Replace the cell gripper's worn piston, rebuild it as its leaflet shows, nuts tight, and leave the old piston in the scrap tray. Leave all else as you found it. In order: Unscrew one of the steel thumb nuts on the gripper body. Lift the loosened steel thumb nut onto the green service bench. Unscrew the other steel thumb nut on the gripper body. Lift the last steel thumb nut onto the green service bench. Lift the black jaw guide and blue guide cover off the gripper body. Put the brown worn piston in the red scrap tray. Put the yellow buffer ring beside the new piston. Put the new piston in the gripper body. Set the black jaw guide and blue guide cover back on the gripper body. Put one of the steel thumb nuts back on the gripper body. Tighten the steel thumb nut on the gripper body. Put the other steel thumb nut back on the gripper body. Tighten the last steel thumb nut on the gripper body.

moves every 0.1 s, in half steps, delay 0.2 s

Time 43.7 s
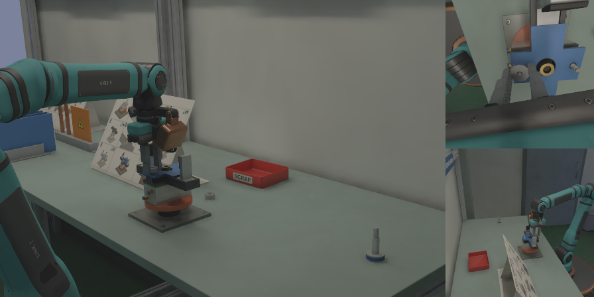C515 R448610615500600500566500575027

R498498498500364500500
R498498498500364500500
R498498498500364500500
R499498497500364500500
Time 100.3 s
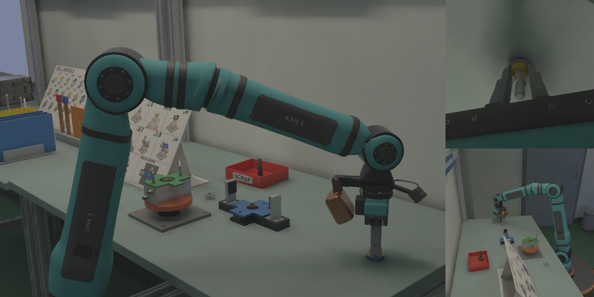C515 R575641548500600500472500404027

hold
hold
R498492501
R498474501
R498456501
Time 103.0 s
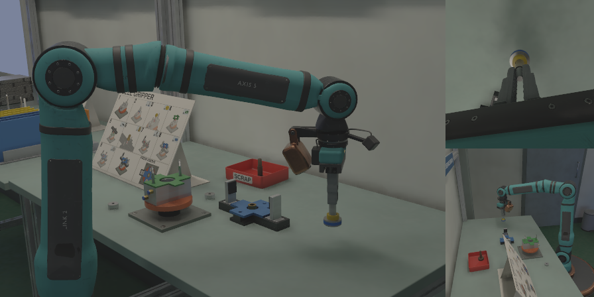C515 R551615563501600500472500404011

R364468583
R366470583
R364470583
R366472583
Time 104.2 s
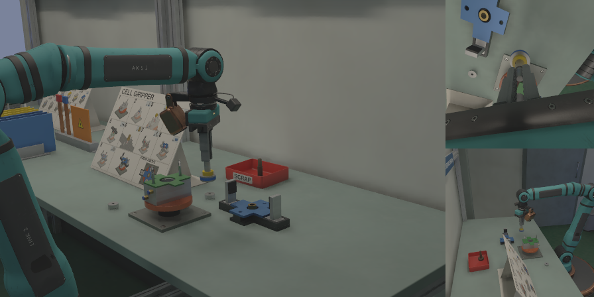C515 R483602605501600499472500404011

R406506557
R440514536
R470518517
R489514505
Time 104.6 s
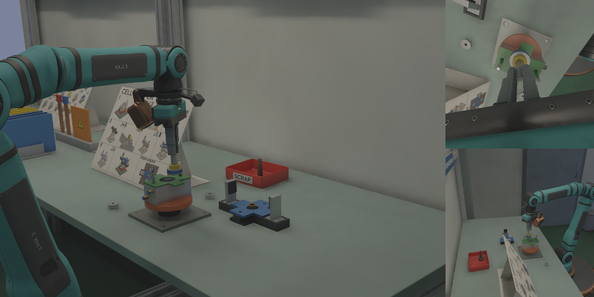C515 R460601620501600499472500404011

hold
hold
hold
hold
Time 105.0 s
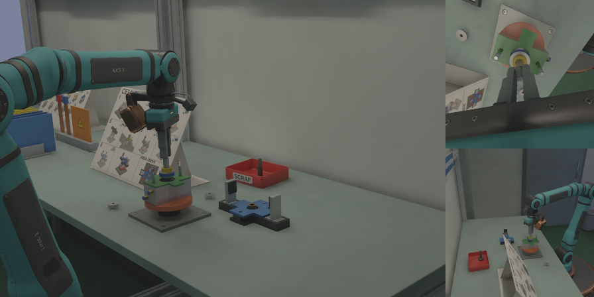C515 R456604622500600500472500404011

hold
hold
R499498498
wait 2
R499500498
hold
R498504499
R498506499
R498510499
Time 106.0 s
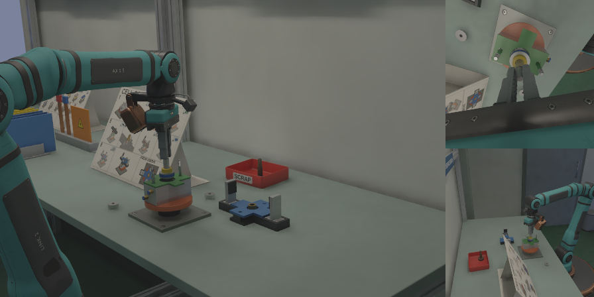C515 R456604622500600500472500404011

R499510498
R499510498
R499510498
R498510499
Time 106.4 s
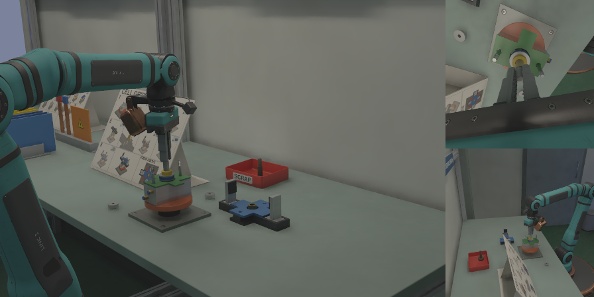C515 R456606622500600500472500404011

R498510499
R498510499
R499510498
R499512498
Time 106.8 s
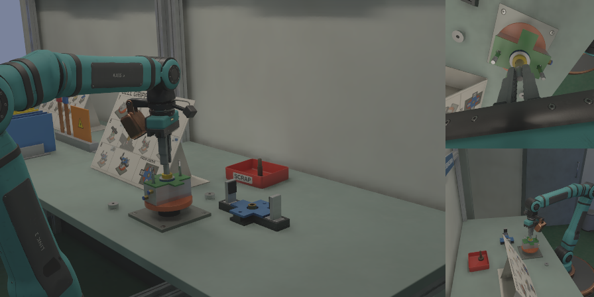C515 R456608622500600500472500404011

R499512498
R499510498
R499510498
R498510499
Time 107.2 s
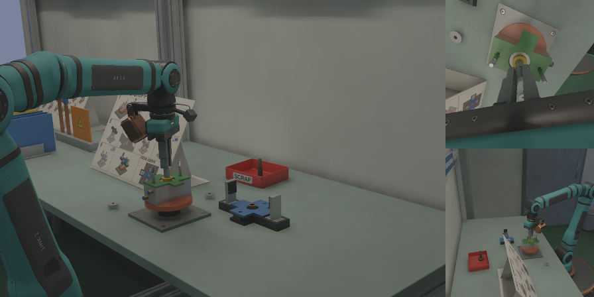C515 R456611622500600500472500404011

R498510499
R498510499
R500510500
R500512500
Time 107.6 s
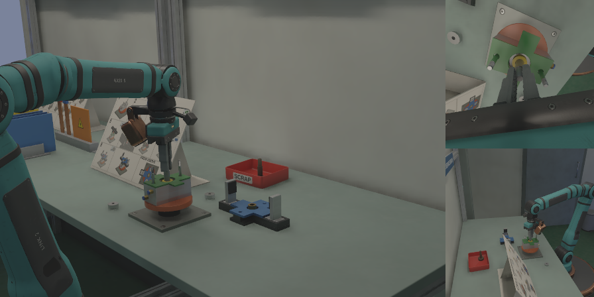C515 R456613622500600500472500404011

R500512500
R498510499
R498510499
R498508499
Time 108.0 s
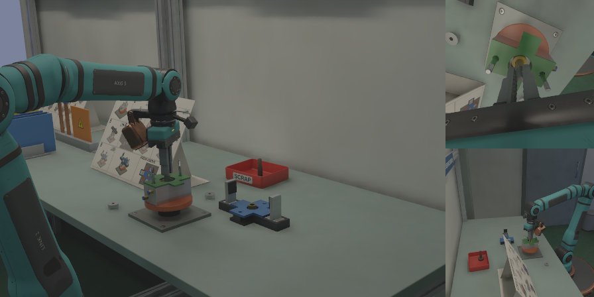C515 R456615622500600500472500404011

hold
hold
R498498499
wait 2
R499498498
R499498498500500500517
hold
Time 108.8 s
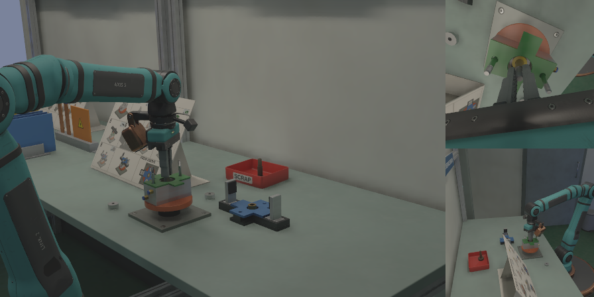C515 R456616622500600500472500404011

hold
hold
hold
R498486499
R498470499
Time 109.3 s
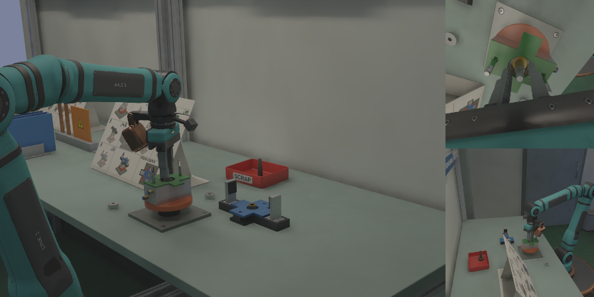C515 R456616622500600500472500404028

R499444498
R501424498
R517430495
R540452493500498500500
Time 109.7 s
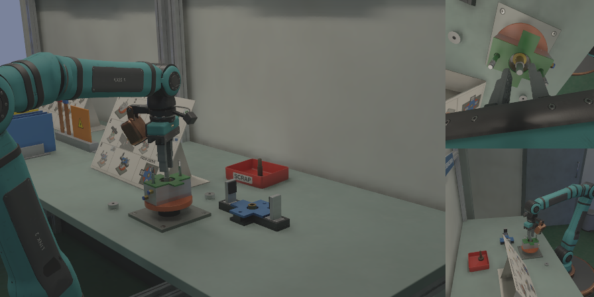C515 R456610622500600500472500404028

R580482489500492500500
R614504484500486500540
R638522481500482500540
R647534478500478498540
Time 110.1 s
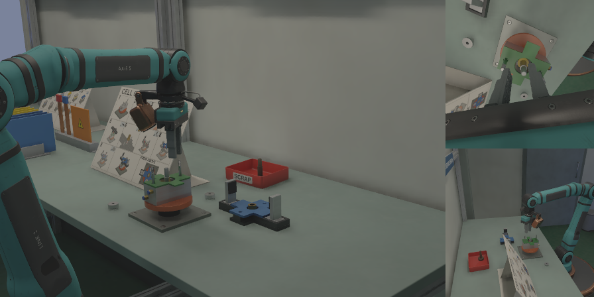C515 R465603621500600500475500403028

R649542478500478498540
R644548478498478498536
R632552479498480498500
R615554483498482496500
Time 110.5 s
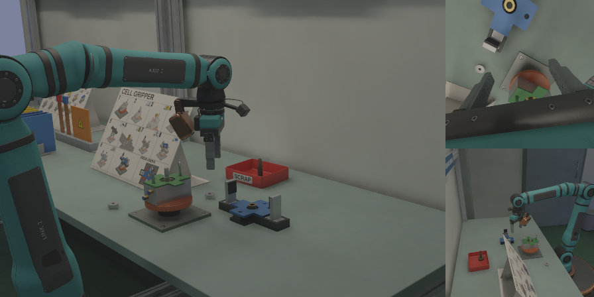C515 R487608618499600501486501401090

R583546487500488496500
R552538491
R524524495
hold
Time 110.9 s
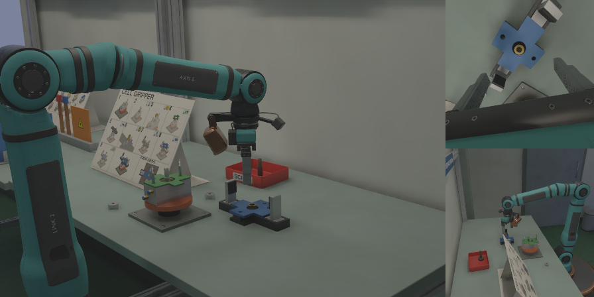C515 R509618615499600500497500400105

hold
hold
R498518500
R498538500
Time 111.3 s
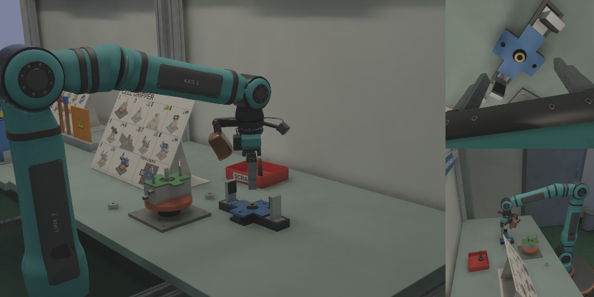C515 R511620615500600500497500400105

R498568500
R498584498
R498586498
R498574498
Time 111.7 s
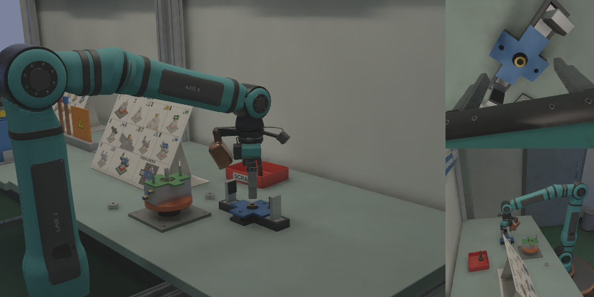C515 R511628615500600500497500400105

R498556498
R498538498
R498522500
R498510500
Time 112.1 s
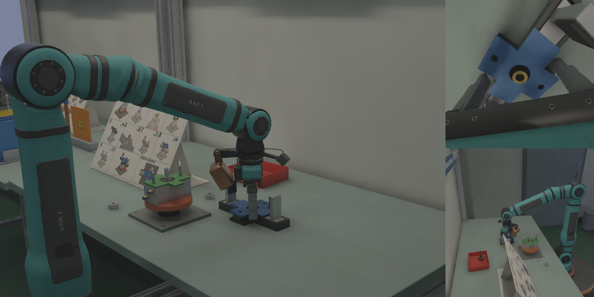C515 R511641615500600500497500400105

hold
hold
R500498498500500500460
R500498498500500500460
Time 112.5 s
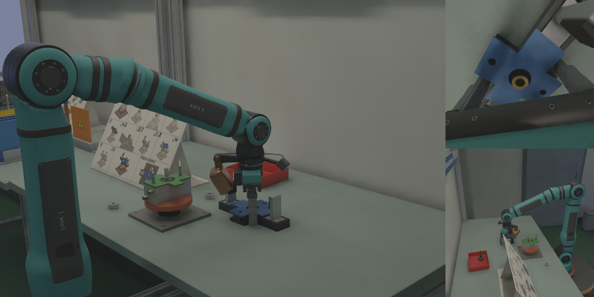C515 R511643615500600500497500400105

R500498498500500500460
R498498500500500500490
R498498500500500500490
R498498500500500500490
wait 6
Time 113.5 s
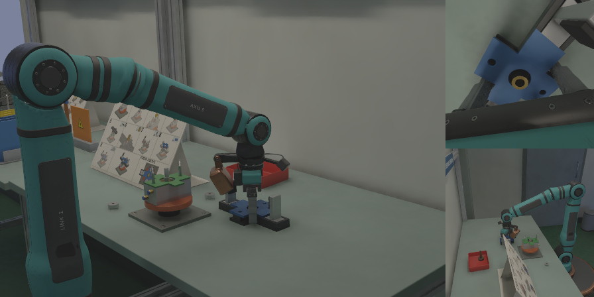C515 R511643615500600500497500400092

R500496498
R500484500
R498466500
R494430500
R486398500
R472370503
R456366505
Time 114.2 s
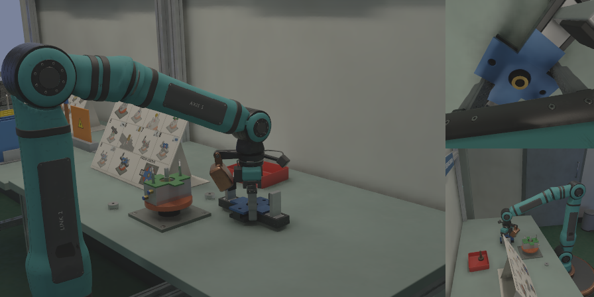C515 R511640615500600500497500400092

R434370508
R418382511
R402394513
R390408513
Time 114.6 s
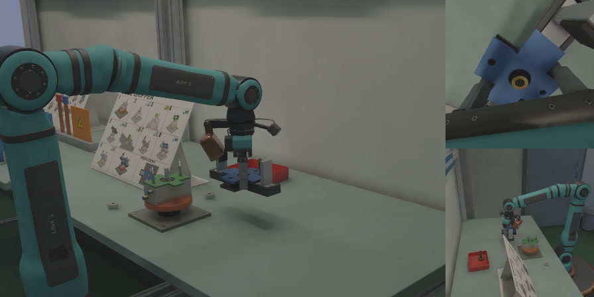C515 R504618616500600500497500400092

R380422516
R372436516
R368454516
R368472516
